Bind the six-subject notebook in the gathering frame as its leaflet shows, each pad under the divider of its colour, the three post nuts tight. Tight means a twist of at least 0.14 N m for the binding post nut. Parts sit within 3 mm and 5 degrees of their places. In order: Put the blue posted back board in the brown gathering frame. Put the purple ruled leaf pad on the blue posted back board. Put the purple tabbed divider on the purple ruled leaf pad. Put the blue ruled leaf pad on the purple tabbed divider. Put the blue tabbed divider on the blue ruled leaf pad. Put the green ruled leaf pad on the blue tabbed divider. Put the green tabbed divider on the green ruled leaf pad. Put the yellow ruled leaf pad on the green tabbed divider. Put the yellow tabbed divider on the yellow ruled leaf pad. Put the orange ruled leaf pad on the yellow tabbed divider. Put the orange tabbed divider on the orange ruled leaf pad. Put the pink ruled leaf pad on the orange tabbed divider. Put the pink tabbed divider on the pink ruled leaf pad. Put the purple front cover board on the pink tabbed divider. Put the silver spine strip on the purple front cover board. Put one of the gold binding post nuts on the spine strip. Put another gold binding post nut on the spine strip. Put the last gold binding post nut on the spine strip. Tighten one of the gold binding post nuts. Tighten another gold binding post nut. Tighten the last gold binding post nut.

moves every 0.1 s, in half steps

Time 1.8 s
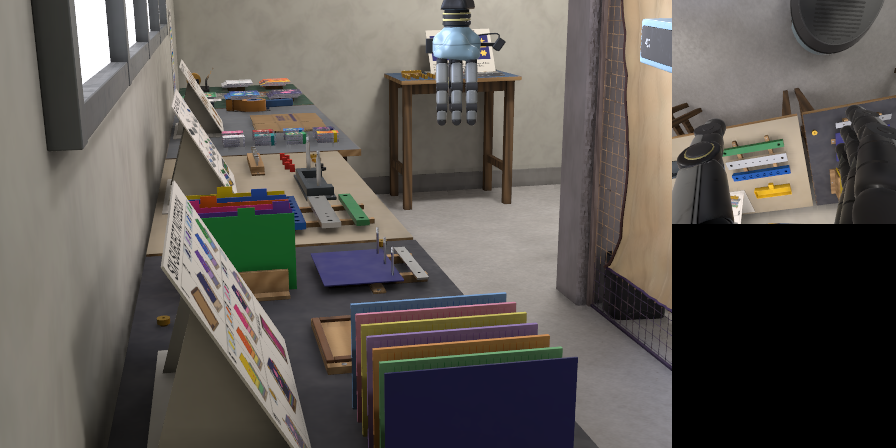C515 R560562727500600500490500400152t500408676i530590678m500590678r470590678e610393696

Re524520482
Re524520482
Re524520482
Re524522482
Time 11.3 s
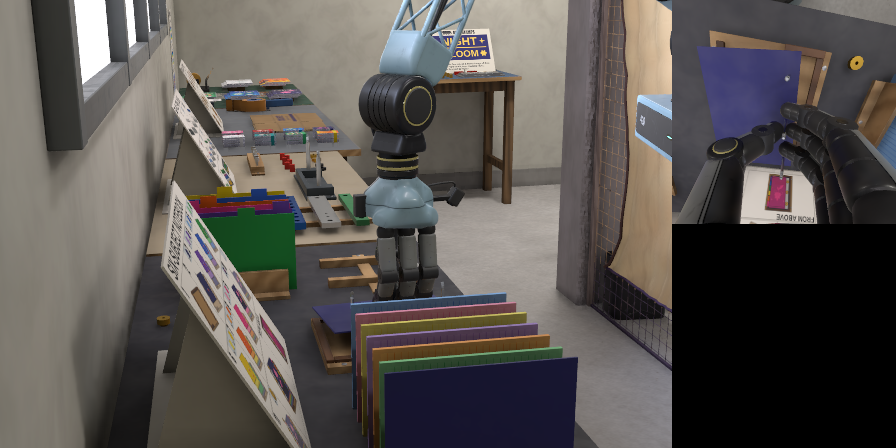C515 R518607556499600499523499403001t500488675i530504675m500512678r470504676e572444599

R501514467500520500500
R498514482500510500500
hold
hold
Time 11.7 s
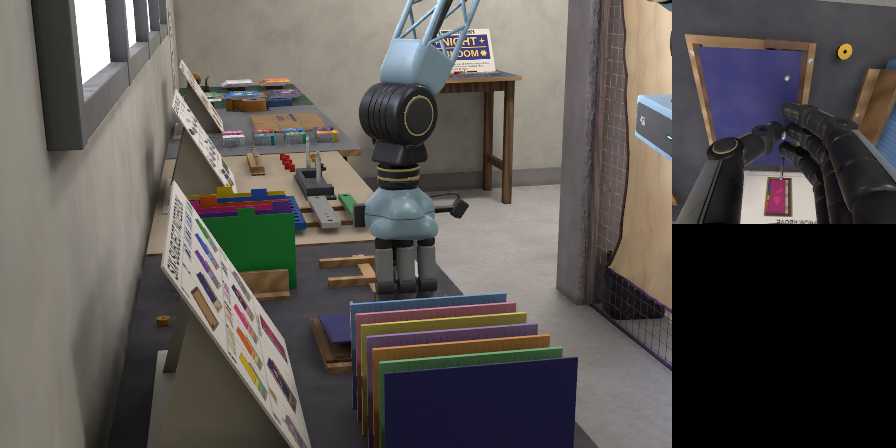C515 R518609552500600499516499401001t500488675i530504675m500512678r470504676e572447595

R502498501
hold
hold
R501508498514500505500e512508460
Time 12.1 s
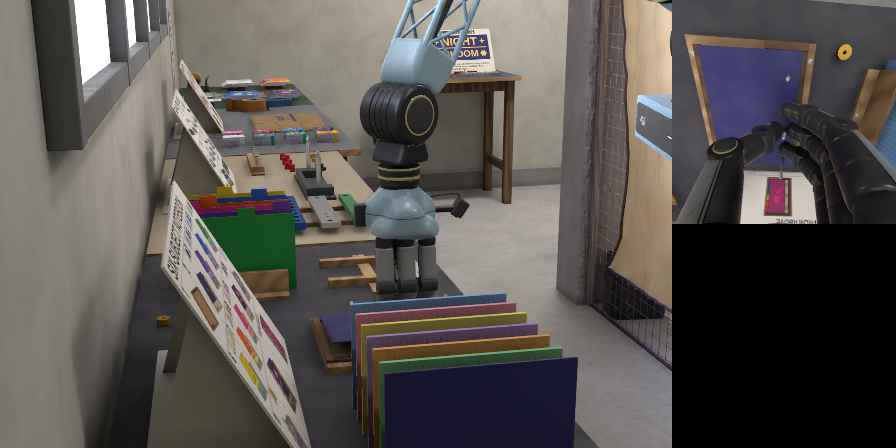C515 R518609553499600500516500401001t500488675i530504675m500512678r470504676e572447595

R502514494525500510500i500499500m500490496r500499500e524514429
R504518491520500509500
R499514497
R499510504
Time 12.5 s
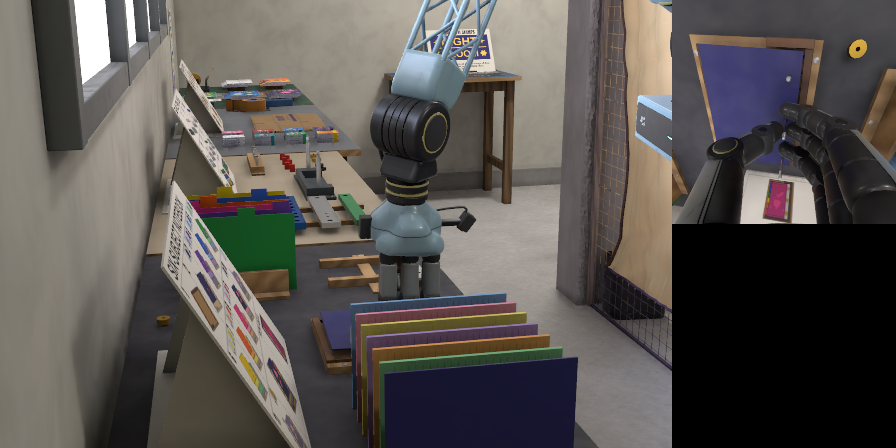C515 R518612552495599511516511402001t500488675i530503676m500512678r470503676e575449585

R500506500
R506504494
R507502497
R507500497
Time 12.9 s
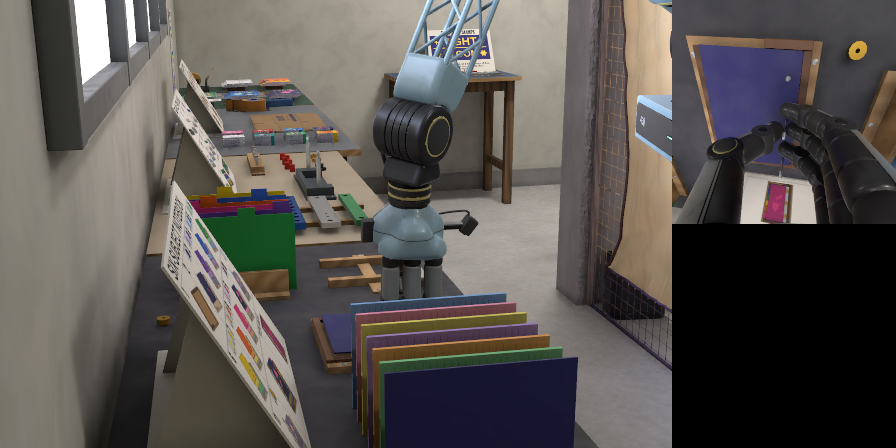C515 R519613551495599511516511402001t500488675i530503675m500512678r470503675e575450584

R504500498
R500504500498500496500
R497506505494500494500
R496506507493500496500
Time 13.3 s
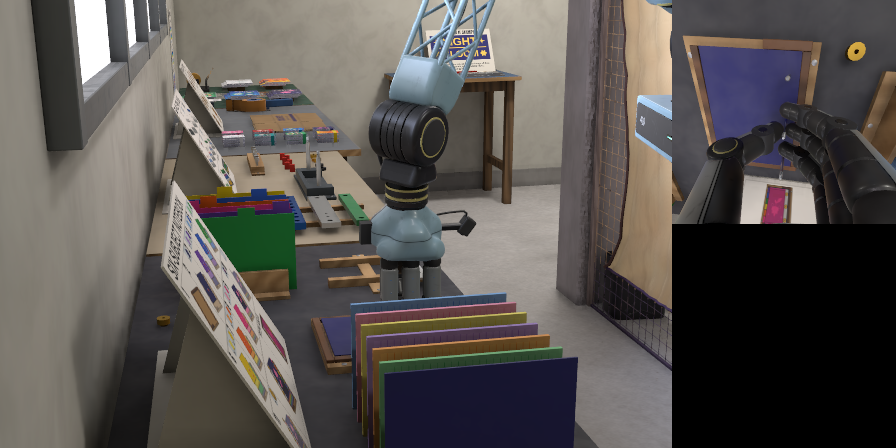C515 R518614552497600508516509402000t500488675i530503675m500512678r470503675e573451586

R498504503
R500502500498500499500
hold
R499498502
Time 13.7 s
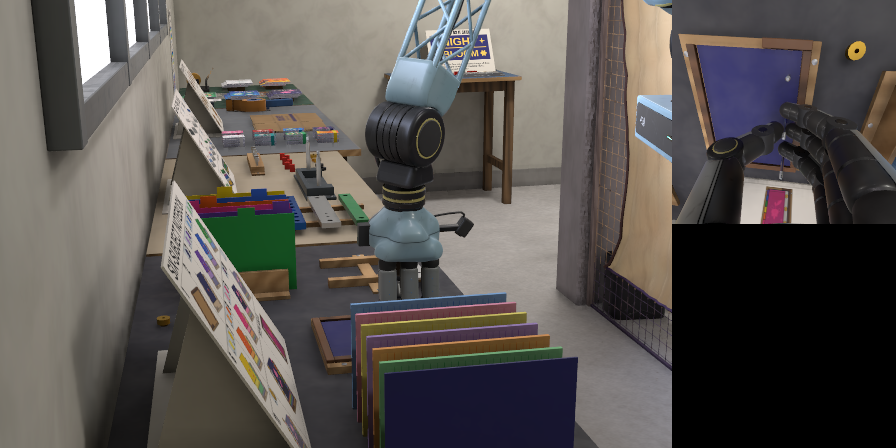C515 R518615552498600507516507402000t500488675i530503675m500512678r470503675e572451588

hold
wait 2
R500500500t500504498m500494498
Rt500499500m500499500
Ri500501500m500501500r500501500
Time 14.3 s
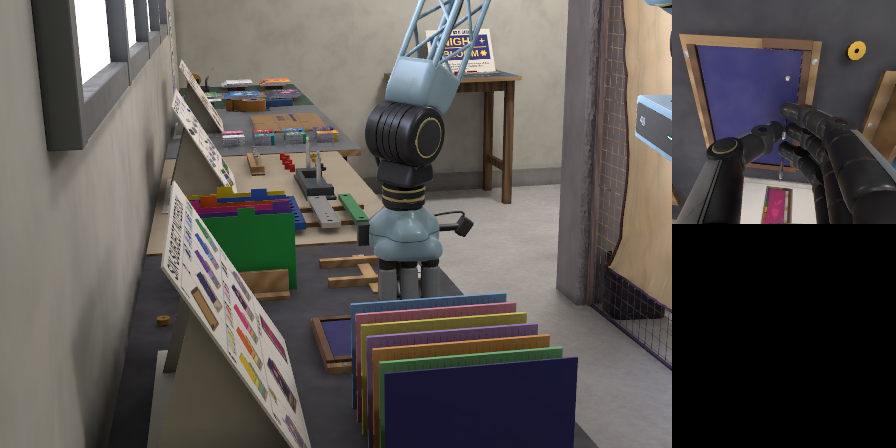C515 R518615552498600507516507402001t500487675i530503675m500512678r470503675e572451588

hold
Rt500499500i500502500m500501500r500502500
Ri500502500m500501500r500502500
Rt500498499i500503500m500502499r500503500
Ri500502500r500502500
R502488501t500499500i500502501m500501500r500502501
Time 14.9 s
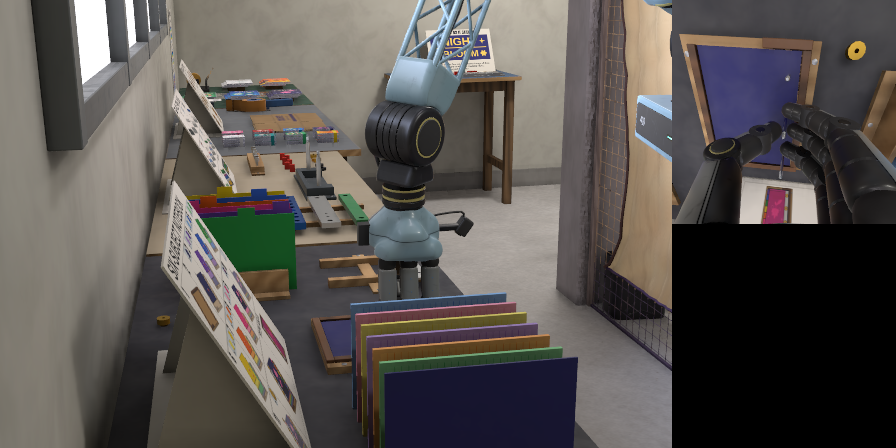C515 R518615552498600507516507402006t500485675i530506675m500514678r470506675e572451588

R502466501i500506502r500506502
R501440491498500499500t500500501i500507502r500507502
R504420473497500498500t500500501
R504414447496500499500i500504501r500504501
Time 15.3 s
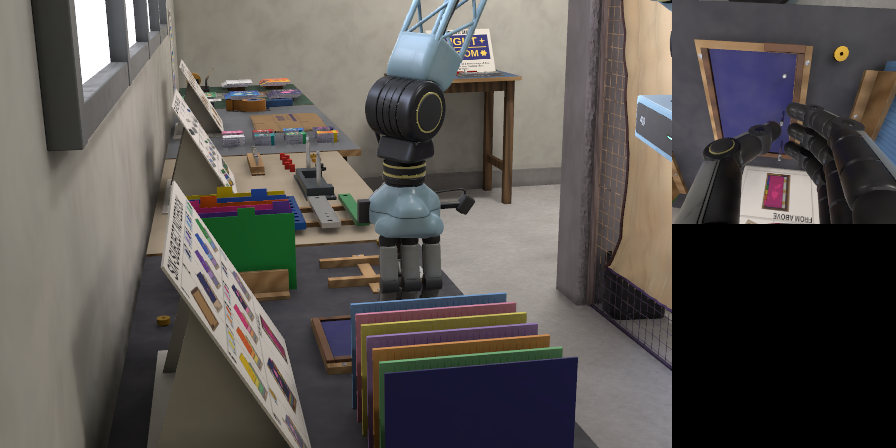C515 R519604549498600506516506402007t500484675i530512677m500515678r470512677e575445591

R509418422494500498500
R515428404494500498500
R513434395494502498500
R516442390494500498500
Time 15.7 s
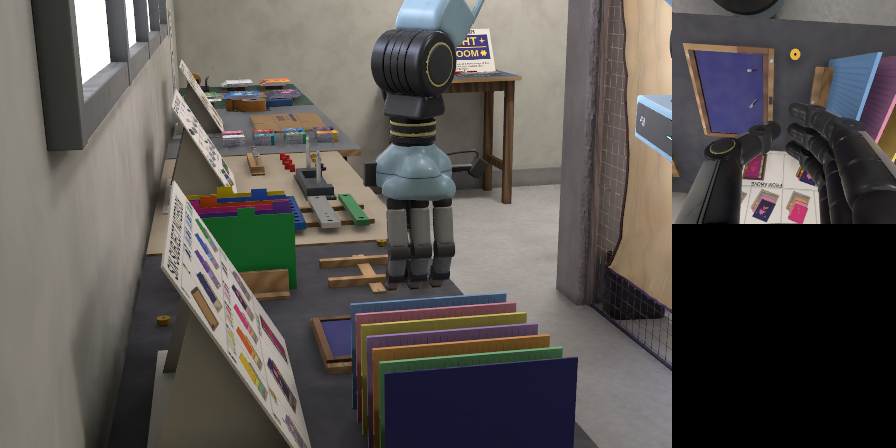C515 R521589531499600502516502401007t500484676i530514678m500515678r470514678e581440589

R516448388494500498500
R517456386492500497500
R517462386492502497500
R516472390491502499500
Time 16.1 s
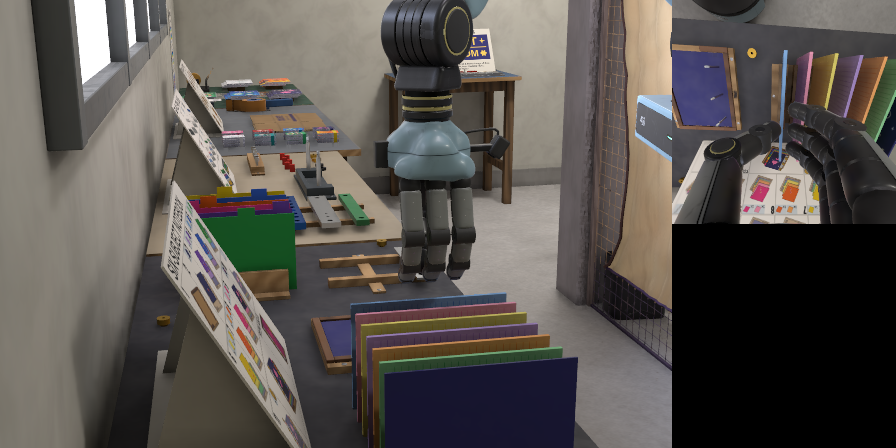C515 R524580511500600498516498401007t500484676i530514678m500515678r470514678e584442582

R516482397493500500500
R513496412493500500500
R512512429494500498500
R506522451
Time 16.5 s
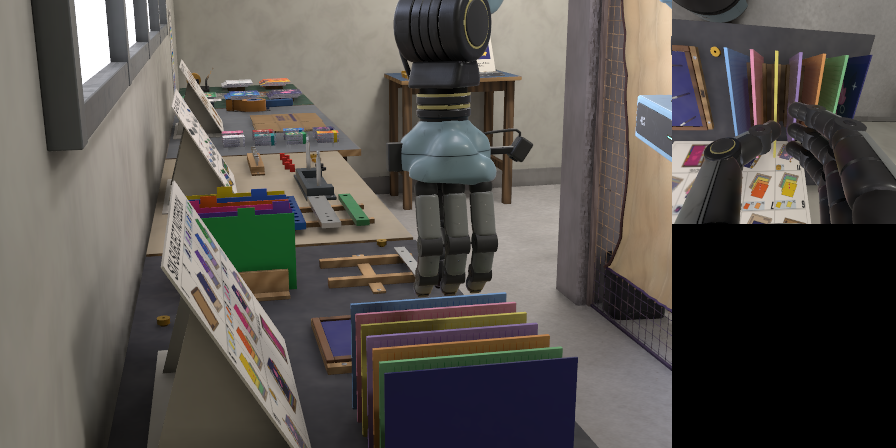C515 R527578489501600493515493401007t500484676i530514678m500515678r470514678e584448573

R505526472496500499500
R502520487
R501512498
hold
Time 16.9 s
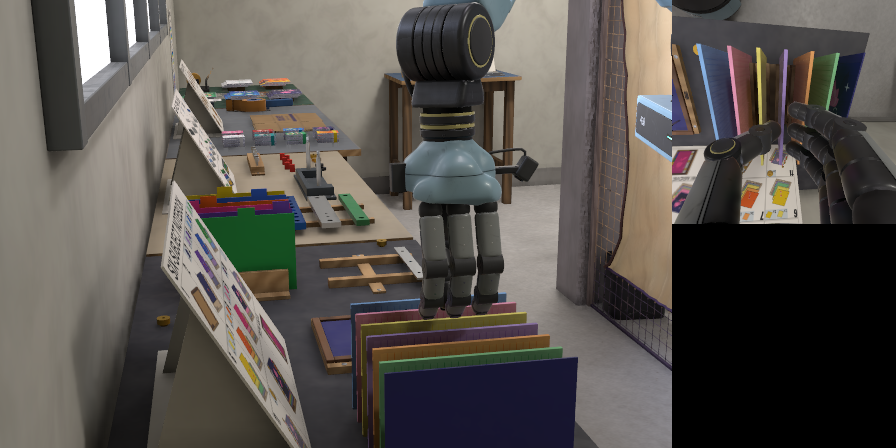C515 R528582485502600492515491401007t500484676i530514678m500515678r470514678e583451571

hold
hold
hold
R502518501502500501500
R503536499504500501500e504518476
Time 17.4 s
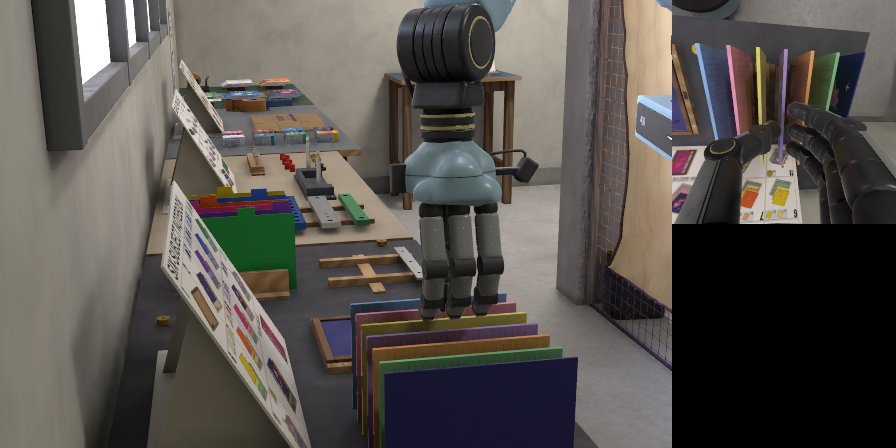C515 R528583485501600492515491401007t500484676i530514678m500515678r470514678e583452570

R503540499504500501500e502522472
R501530498503500502500e501516481
R501522503
R499516502
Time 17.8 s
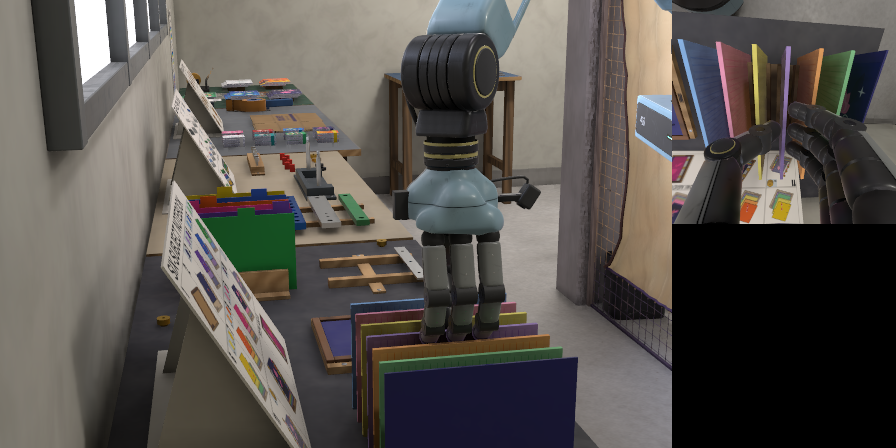C515 R528590485500600494515494401007t500484676i530514678m500515678r470514678e583455567

R500510500
R500506500
hold
Rt500499500
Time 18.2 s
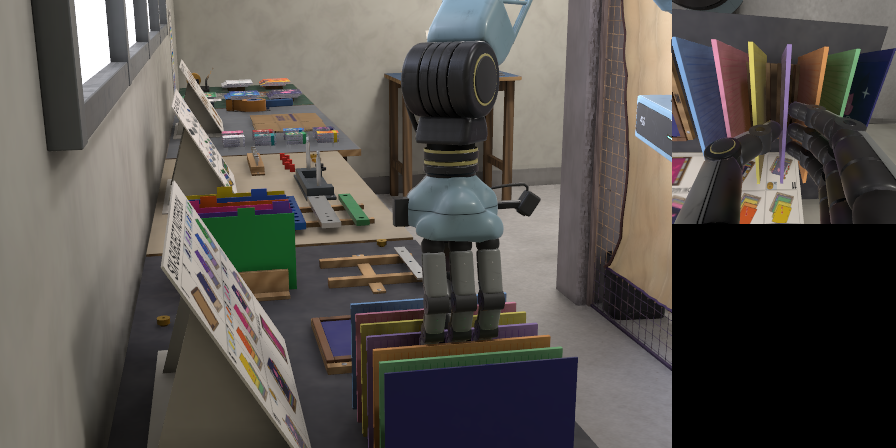C515 R528591485500600494515494401007t500484676i530514678m500515678r470514678e582456566

hold
hold
Rt500503500i500497500m500496500r500497500
Rt500504500i500496500m500495500r500496500
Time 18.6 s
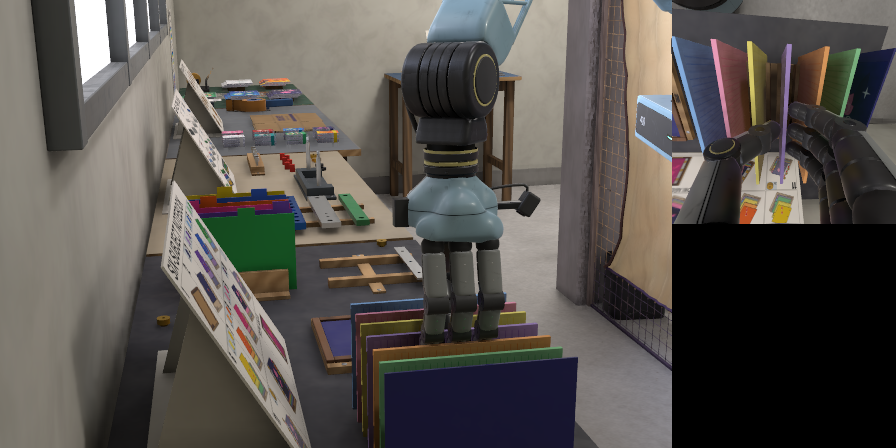C515 R528592485500600494515494401007t500484676i530514678m500514678r470514678e582456566

Rt500504500i500495500m500494500r500495500
Rt500499500i500495500m500494500r500495500
Rt500504498i500499499m500497498r500498499
Rt500513495i500496498m500495497r500495498
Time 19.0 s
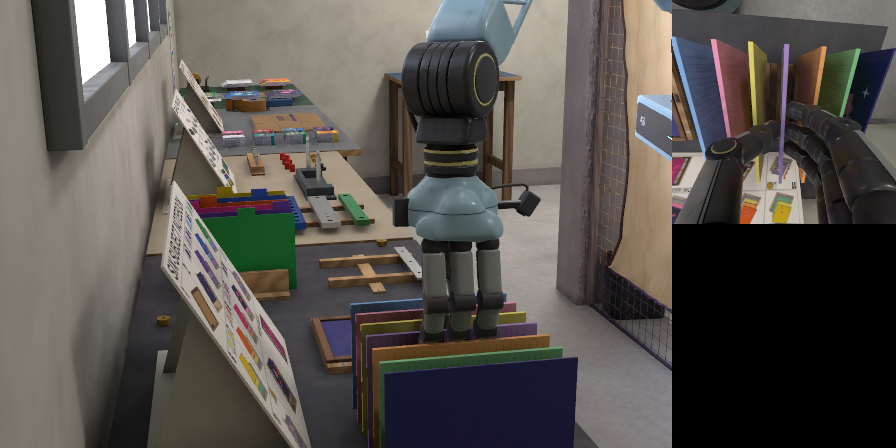C515 R528591485500600494515494401002t500484676i530510678m500510679r470510678e582456566

Rt500521490i500493496m500492495r500492496
Rt500522489i500490495m500489495r500490495
R502486501m500488495
R500464500t500520490
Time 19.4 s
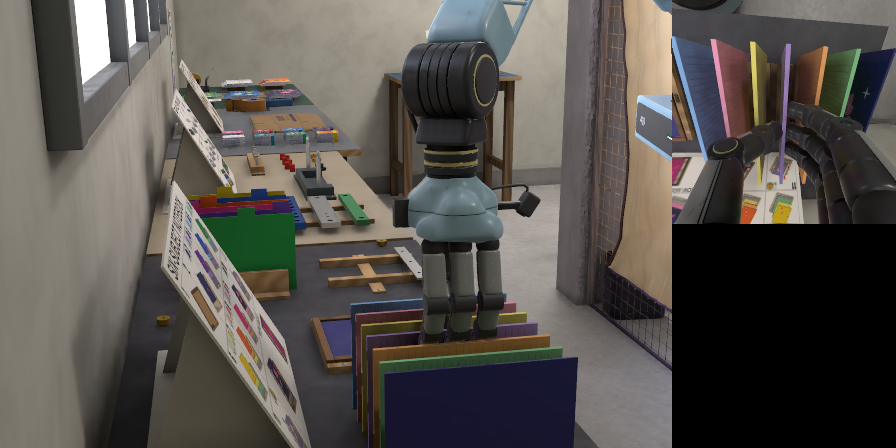C515 R528591485500600494515494401000t500487675i530510677m500510678r470510678e582456566

R500432500i500490496
R500404500
R503384502501500498500
R507372504
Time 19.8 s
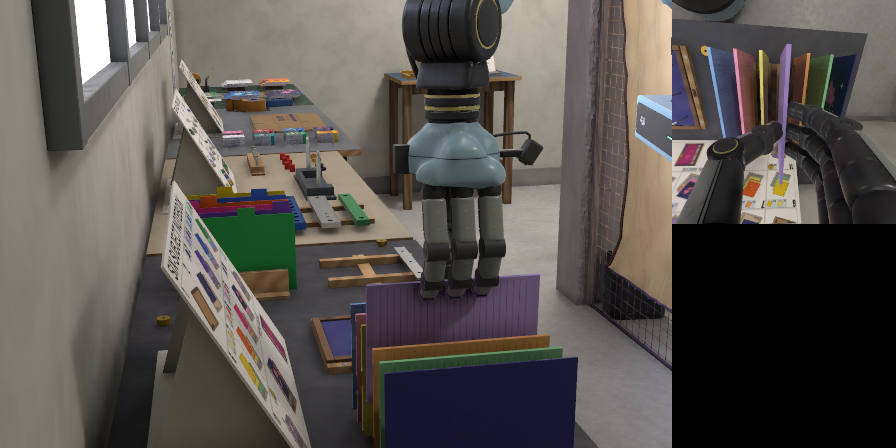C515 R529574485500600494515494401000t500487675i530510677m500510678r470510677e586447571

R511370512495514497500
R515374525486538495500
R517390538478558493500
R515416549475566488500
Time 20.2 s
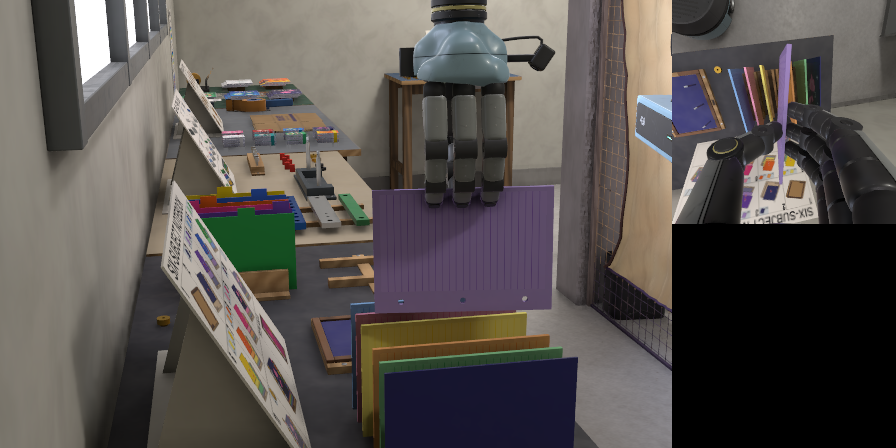C515 R531549489500599485492485401000t500487675i530510677m500510678r470510677e595432582

R512444557474570482500
R508466563474570478500
R505484571474568475500
R503498577473566472500
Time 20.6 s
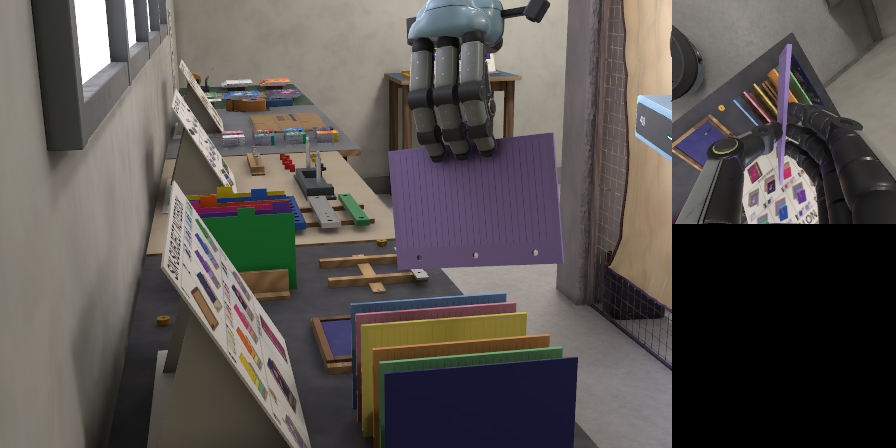C515 R534540501502594466444473421000t500487675i530510677m500510678r470510677e602420598

R497510583474566468500
R495518586476564464500e497484568
R490528590475562462500e487492566
R488536593475560459500
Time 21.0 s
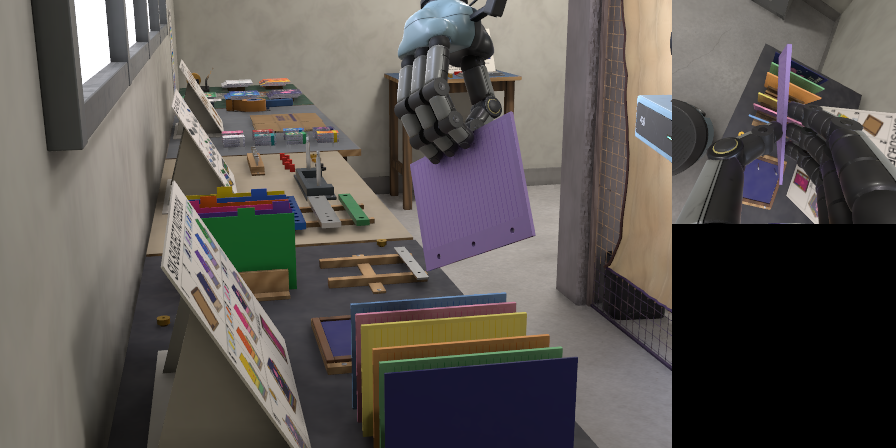C515 R533543515503587451414478455000t500488675i530510678m500510678r470510677e602416612

R484544598475556454500
R479552602478554451500
R478558601477552448500
R476564602477550445500
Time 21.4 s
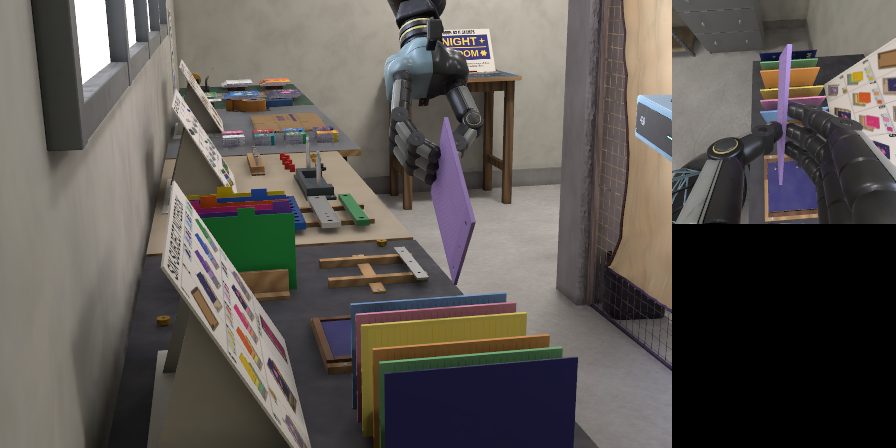C515 R529554537507575434400509500000t500488675i530510678m500510678r470510677e593420627

R474568606477548445500
R471572606478544444500
R470578605478540439500
R467584603478538437500e412594569
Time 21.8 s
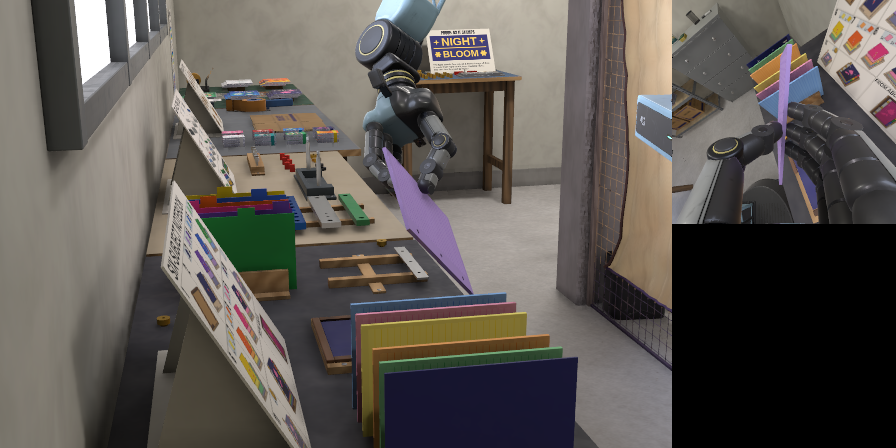C515 R524568558510559420417549526000t500488675i530510678m500510678r470510677e577433643

R465588597479534438500e415600554
R471588589480530440500e420606547
R471586579482526442500
R473586569482524442500
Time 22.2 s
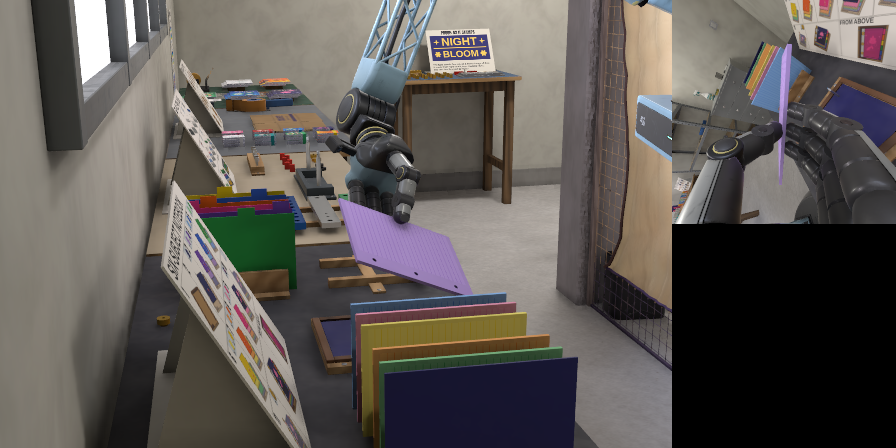C515 R517585577514542410453582531000t500487675i530510678m500510678r470510677e560454654

R477582555484520446500
R486574534485516454500
R490560518489512463500
R496546507492508473500
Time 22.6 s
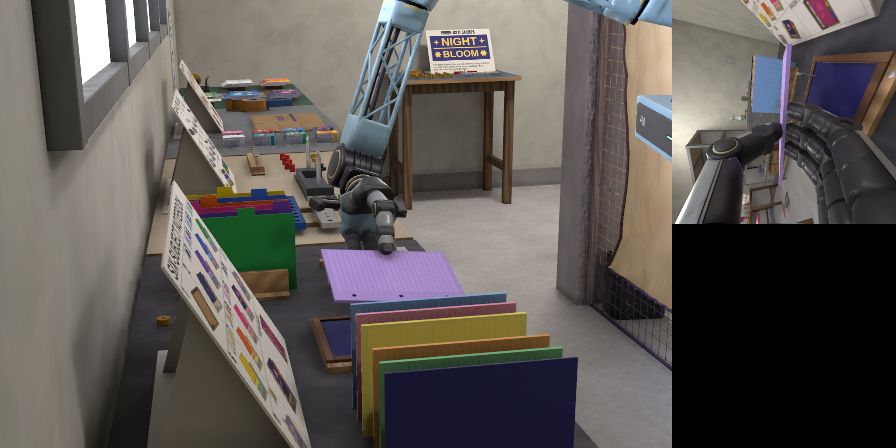C515 R514600585515528405487596526000t500487675i530510678m500510678r470510677e550476661

R498530499495504482500
R501514498497502491500
R501504498
hold
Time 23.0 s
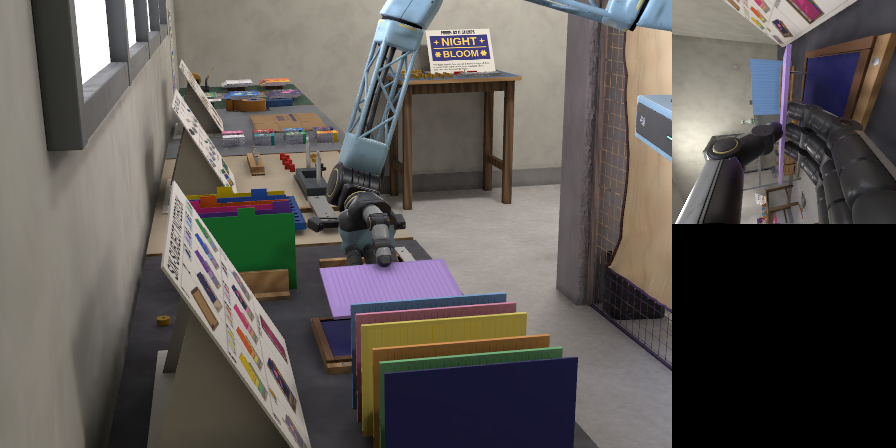C515 R513604585515524404496597524000t500487675i530510678m500510678r470510677e548482662

hold
R499510497494500501500
R501520496490502500500
R501522496
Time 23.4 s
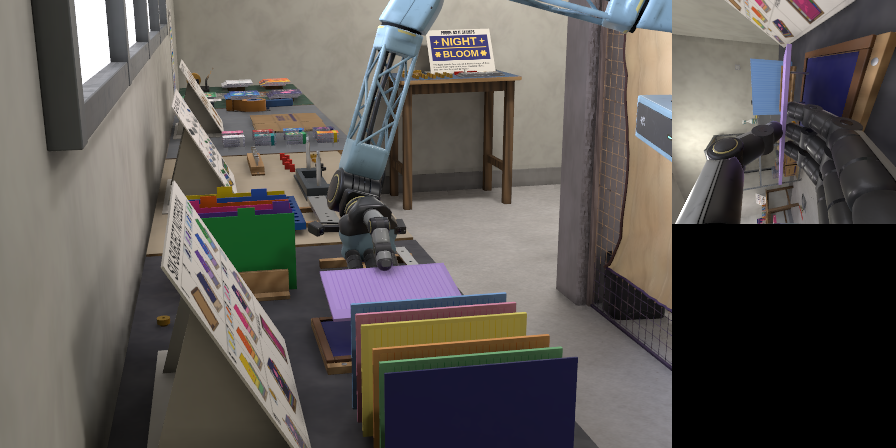C515 R513606584515521403496598521000t500487675i530510678m500510678r470510677e547486663

R501514498
R501508498
R502510501
R502510501
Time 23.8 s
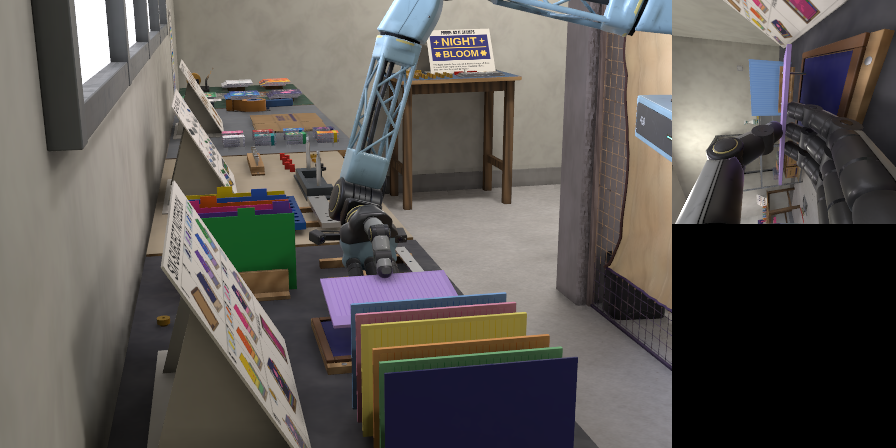C515 R514609584514520403496598519000t500487675i530510678m500510678r470510677e546489664

R503508499
R501508498
R498508499
R498506499i500488495r500490496
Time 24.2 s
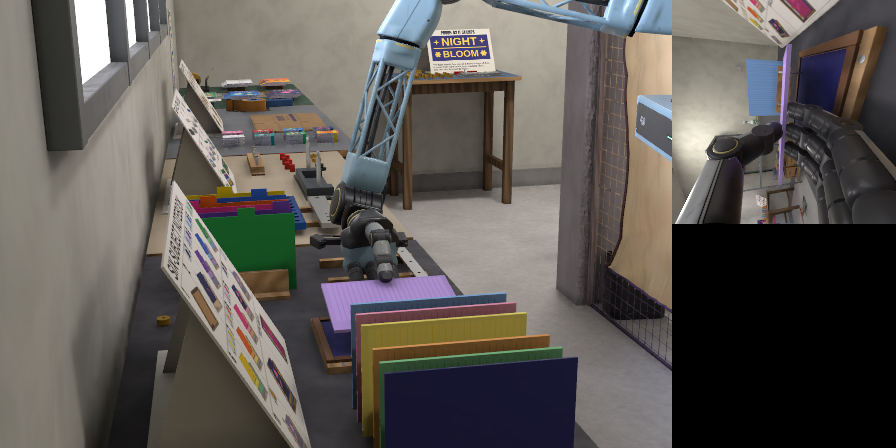C515 R514611584514520403496598520000t500487675i530510678m500510678r470510677e546490664

Re497502491
hold
hold
R500502500t500515493i500491496m500491496r500492497
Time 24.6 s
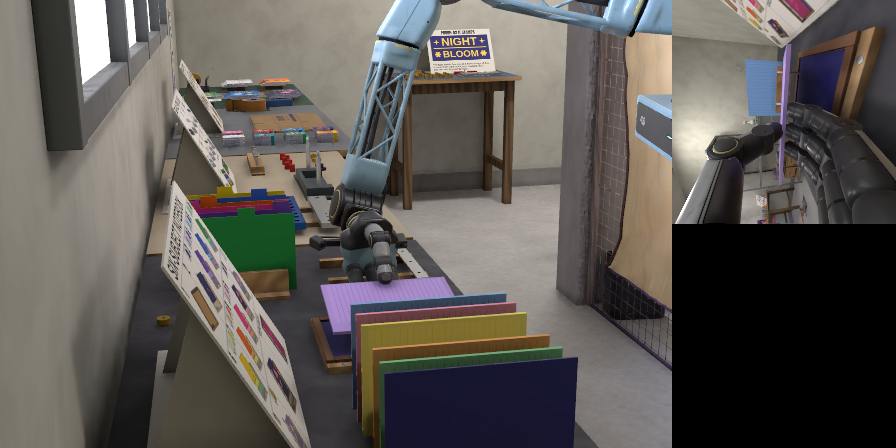C515 R514611584514520403496598520000t500487675i530510677m500510678r470510677e545491663

R500504500t500505498i500497499m500497499r500497499
R500508500t500499500i500501500m500501500r500501500
R500512500
R502514501i500501500m500501500r500501500
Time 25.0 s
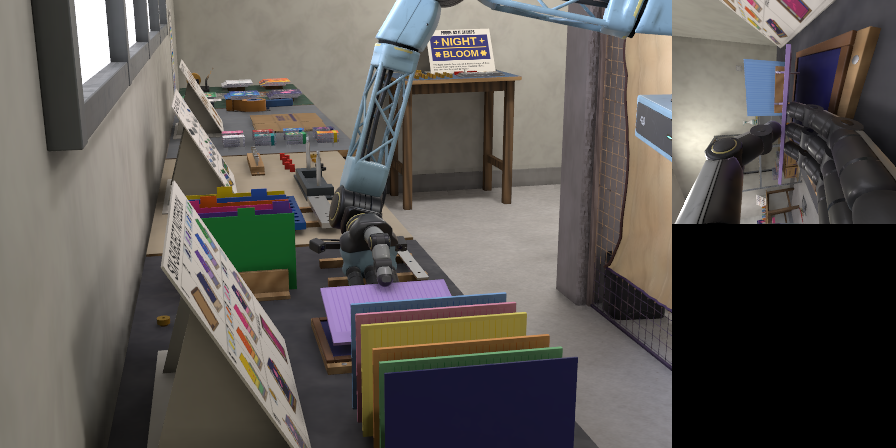C515 R514613584514520403496598520003t500485676i530512678m500511678r470511678e545492663

R501512503t500500499m500501500r500501500
R500508507i500501500
R498506513t500499499
R497506519i500500499m500500499r500500499
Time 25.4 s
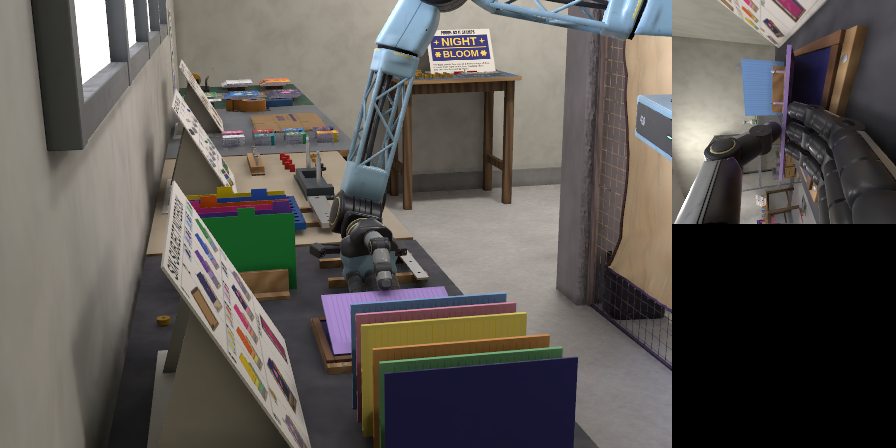C515 R514615585514520403496598519004t500485675i530513678m500513678r470513678e545494664

R495506525
R495500533t500501501
R495488540t500501500
R494464537504498501500i500501500m500501500
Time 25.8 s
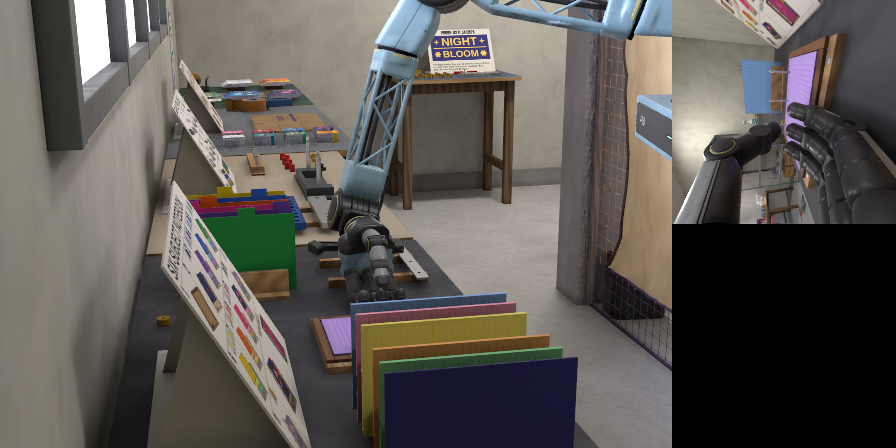C515 R512615591514520403496598519004t500485675i530513677m500513677r470513677e546494667

R493440532511498502500t500499501i500501501r500501501
R490414532518500502500t500499501i500501501e540398520
R486398542525500502500r500501501e562380544
R477394555535500505500t500499500r500501500e576372552
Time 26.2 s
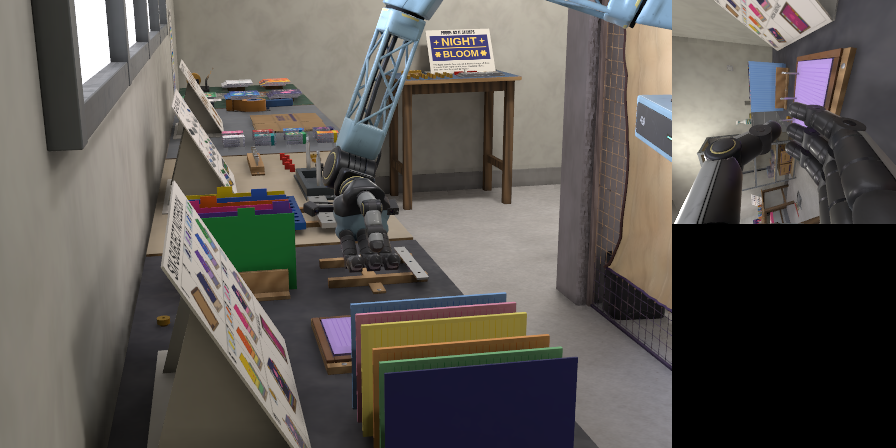C515 R510599599514531406495595531006t500484676i530514678m500513678r470514678e553475671

R468400558543498508500m500501500e579376534
R455418556550498508500e565384486
R442434557557498509500
R429450551562498508500
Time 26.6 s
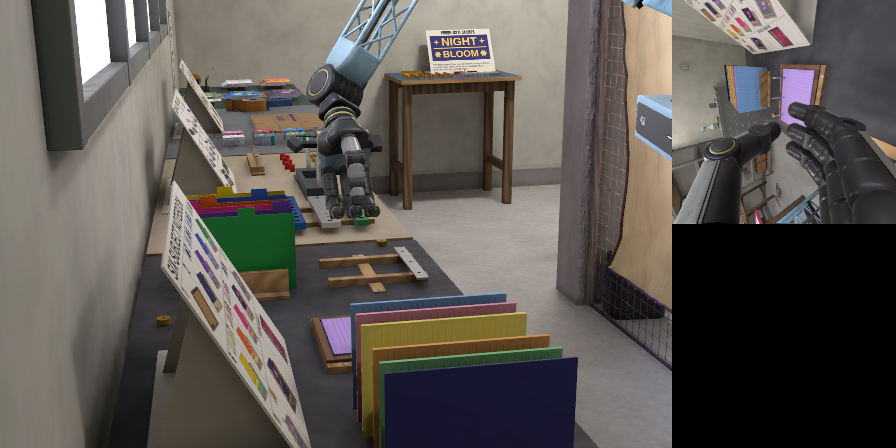C515 R502583611512561422490579560007t500484676i530514678m500514678r470514678e567451670

R416464545567500509500e520438407
R407476541568500510500i500501500e509466426
R399486538565500510500e494490438
R397494531564500509500e478510437
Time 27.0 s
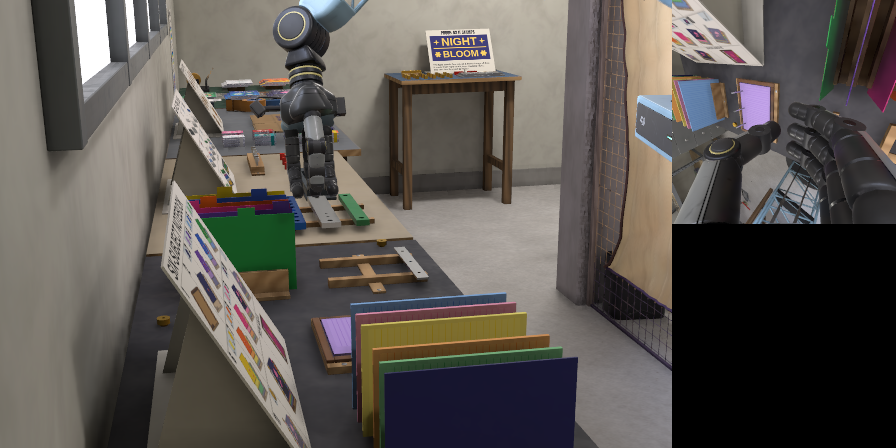C515 R484578621507590456486544589008t500483676i530514678m500514678r470514678e569443655

R389500524563500511500e464528432
R387502520563500511500e455544424
R392504516555500511500e453554413
R404508510545500509500e453560413
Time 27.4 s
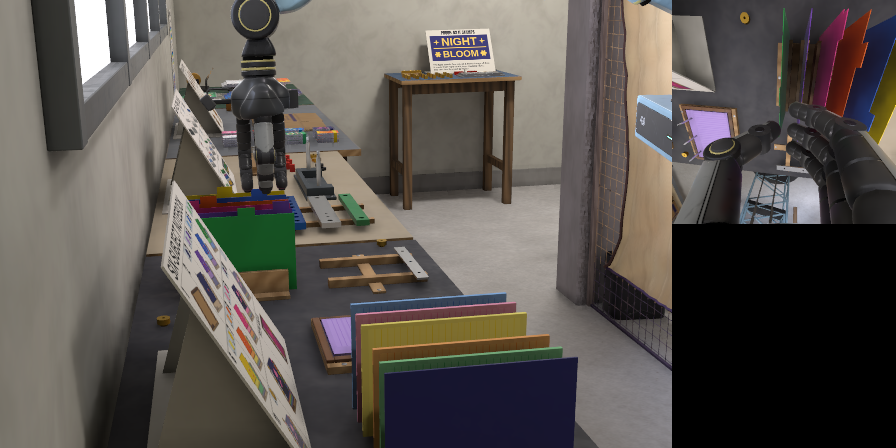C515 R461577627501600495485505599008t500483676i530515678m500514678r470514678e561451641

R421514507528500505500
R435520507515500503500
R457526507
R476526503
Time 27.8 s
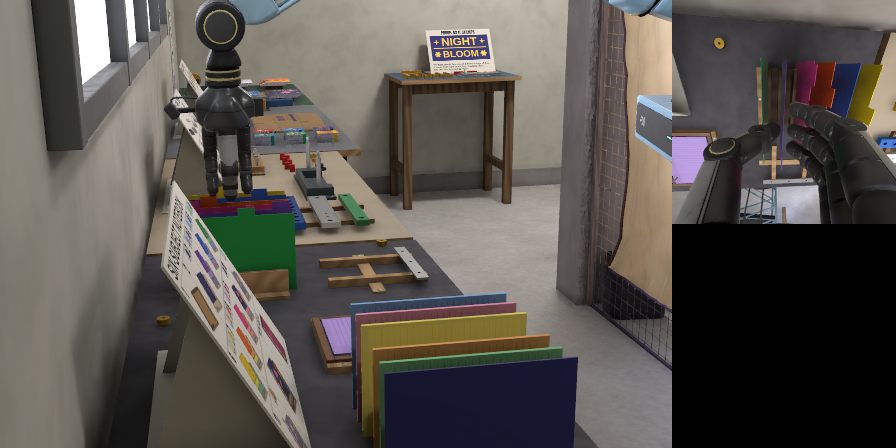C515 R448580629499600508485492599008t500483676i530515678m500514678r470514678e553464633

R491516499
hold
hold
R500502500
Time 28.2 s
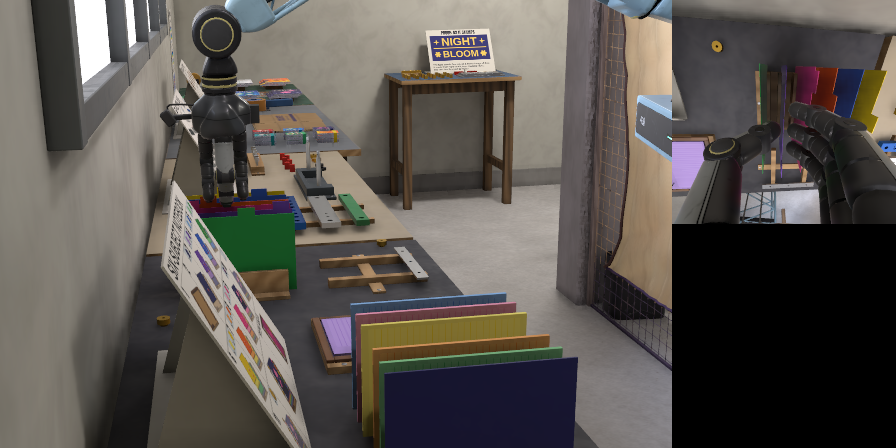C515 R446583629499600508485491598008t500483676i530515678m500514678r470514678e552466633

R501514503502500501500
R501528506
R502532504
R501530503498500499500
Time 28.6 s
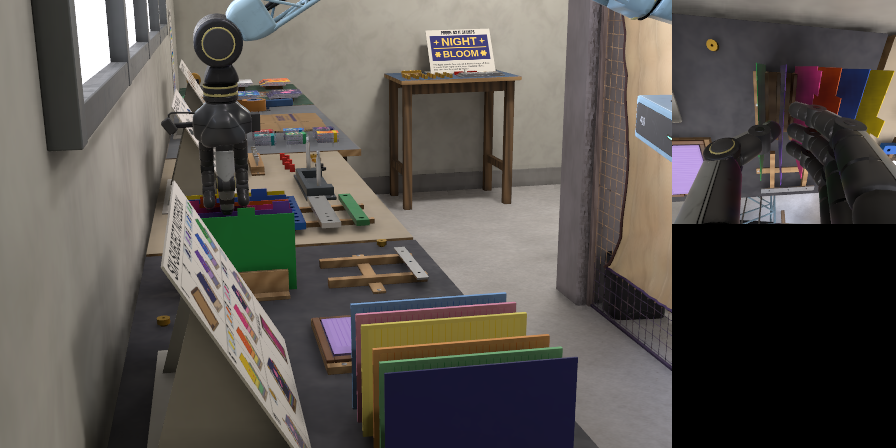C515 R446587629498600509485491598008t500483676i530515678m500514678r470514678e551467633

R500524500
R500518500
R500510500
hold
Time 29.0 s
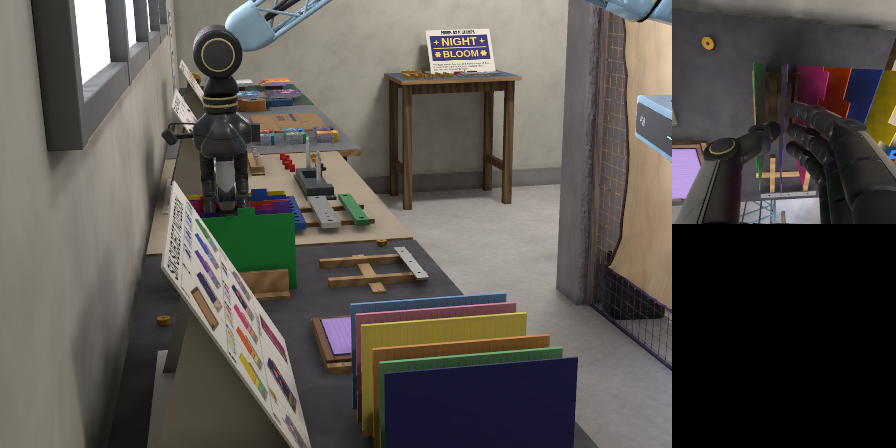C515 R446591629499600508485492598008t500483676i530515678m500514678r470514678e550470633

R502502501
hold
R500500500
hold
Rt500501500i500498500m500499500r500499500
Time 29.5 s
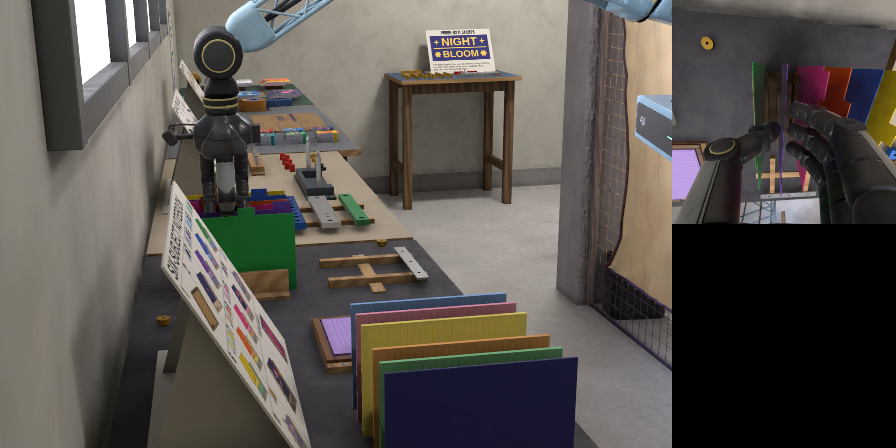C515 R446591630499600508485492598008t500483676i530515678m500514678r470514678e550470633

Rt500505500i500495500m500496500r500495500
Ri500495500
Rt500505500i500495500m500496500r500495500
R500496500t500505500i500495500m500496500r500495500
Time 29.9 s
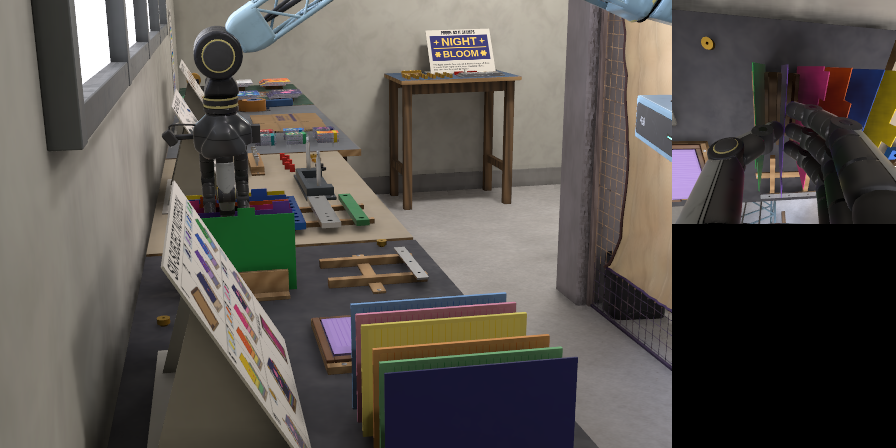C515 R446591629499600508485492598000t500487676i530510678m500511678r470510678e550470633

R500478500t500499500i500499500m500496500r500499500
R500454500t500504498i500497499m500499500r500498499
R501424498t500513494i500494497m500496498r500494497
R503402499t500521489i500490495m500492496r500490495
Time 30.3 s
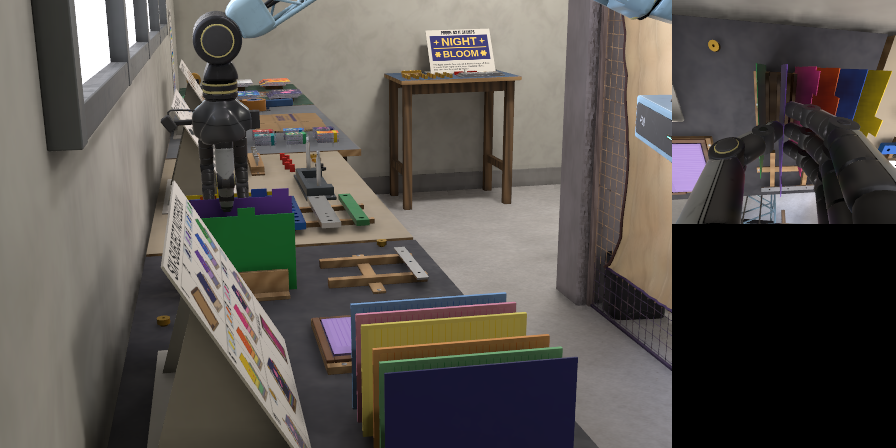C515 R446585629499600508485492598000t500487676i530509679m500509678r470509678e552465633

R507386497t500521489i500489494m500491495r500490495e530446506
R512378496i500488495m500490496r500489495e534442506
R524378490i500489495e542436502
R540388481498500499500
